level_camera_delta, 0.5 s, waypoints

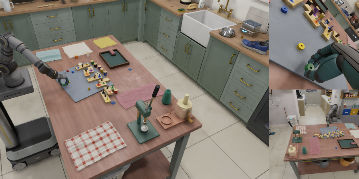R -515 1045 1258, -1 100 0, 89 0 45, 14, tips 13 26 105, 19 53 105, 6 52 105. Base. Camera 1084, 2 65 76, 100 -4 0

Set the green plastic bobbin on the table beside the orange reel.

R514460597500500500486t500506499i500498499m500497499 B500500500
